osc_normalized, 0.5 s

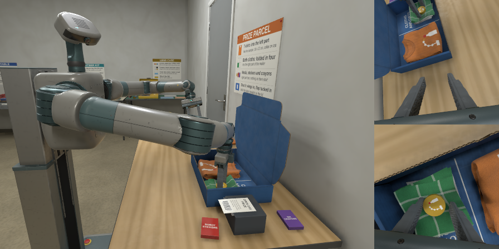R 654 -103 796, 0 0 -100, 50 87 0, 60. L 606 324 971, 14 -47 -87, -97 9 -21, 52. Base. Camera 386 -908 1302, 13 96 -26, 99 -13 1

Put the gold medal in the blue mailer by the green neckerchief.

[-0.004, -0.006, 0.208, 0.004, -0.001, 0.000, 0.06, 0.000, 0.000, 0.000, 0.000, 0.000, 0.000, 0.19, 0.000, 0.000, 0.000]
